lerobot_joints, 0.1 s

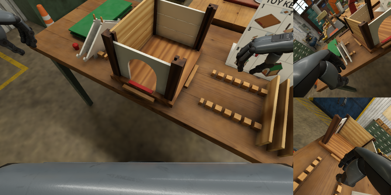R joints 48 118 -53 122 140 -50 -54, 444 -345 177, -1 0 -100, 49 87 0, 19, tips 17 29 123, 25 65 125, 6 65 125, -14 65 121. L joints -7 74 28 125 87 -79 3, 477 382 241, 0 0 -100, -91 42 0, 22, tips 17 -27 124, 25 -66 125, 6 -66 124, -14 -66 121. Torso joints 628. Base. Head 0 60. Camera 116 0 546, 50 0 -87, 0 -100 0
{"right_j1.pos": 48.4, "right_j2.pos": 117.6, "right_j3.pos": -53.3, "right_j4.pos": 122.5, "right_j5.pos": 140.1, "right_j6.pos": -50.2, "right_j7.pos": -54.1, "right_grip.pos": 20, "right_thumb_x.pos": 17.0, "right_thumb_y.pos": 28.8, "right_thumb_z.pos": 123.4, "right_index_x.pos": 25.1, "right_index_y.pos": 64.5, "right_index_z.pos": 125.0, "right_middle_x.pos": 5.6, "right_middle_y.pos": 64.6, "right_middle_z.pos": 124.9, "right_ring_x.pos": -14.2, "right_ring_y.pos": 65.0, "right_ring_z.pos": 120.7, "left_j1.pos": -6.9, "left_j2.pos": 74.3, "left_j3.pos": 27.9, "left_j4.pos": 125.4, "left_j5.pos": 86.6, "left_j6.pos": -79.0, "left_j7.pos": 3.3, "left_grip.pos": 23, "left_thumb_x.pos": 16.7, "left_thumb_y.pos": -27.3, "left_thumb_z.pos": 123.7, "left_index_x.pos": 25.3, "left_index_y.pos": -66.3, "left_index_z.pos": 124.6, "left_middle_x.pos": 5.6, "left_middle_y.pos": -65.9, "left_middle_z.pos": 124.4, "left_ring_x.pos": -14.3, "left_ring_y.pos": -66.1, "left_ring_z.pos": 121.1, "t1.pos": 628.2, "forward.pos": 0.0, "left.pos": 0.0, "turn_left.pos": 0.0, "pan.pos": 0.0, "tilt.pos": 60.1}

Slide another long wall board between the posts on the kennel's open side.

{"right_j1.pos": 47.0, "right_j2.pos": 122.6, "right_j3.pos": -58.4, "right_j4.pos": 119.7, "right_j5.pos": 147.2, "right_j6.pos": -51.9, "right_j7.pos": -66.6, "right_grip.pos": 20, "right_thumb_x.pos": 17.0, "right_thumb_y.pos": 28.5, "right_thumb_z.pos": 123.5, "right_index_x.pos": 24.8, "right_index_y.pos": 64.5, "right_index_z.pos": 125.0, "right_middle_x.pos": 5.6, "right_middle_y.pos": 64.6, "right_middle_z.pos": 125.0, "right_ring_x.pos": -14.3, "right_ring_y.pos": 64.4, "right_ring_z.pos": 120.7, "left_j1.pos": -6.8, "left_j2.pos": 74.3, "left_j3.pos": 27.8, "left_j4.pos": 125.4, "left_j5.pos": 86.6, "left_j6.pos": -78.9, "left_j7.pos": 3.3, "left_grip.pos": 23, "left_thumb_x.pos": 16.8, "left_thumb_y.pos": -27.4, "left_thumb_z.pos": 123.7, "left_index_x.pos": 25.7, "left_index_y.pos": -66.2, "left_index_z.pos": 124.6, "left_middle_x.pos": 5.6, "left_middle_y.pos": -66.0, "left_middle_z.pos": 124.5, "left_ring_x.pos": -14.6, "left_ring_y.pos": -66.2, "left_ring_z.pos": 121.1, "t1.pos": 628.2, "forward.pos": 0.0, "left.pos": 0.0, "turn_left.pos": 0.0, "pan.pos": 0.0, "tilt.pos": 60.1}
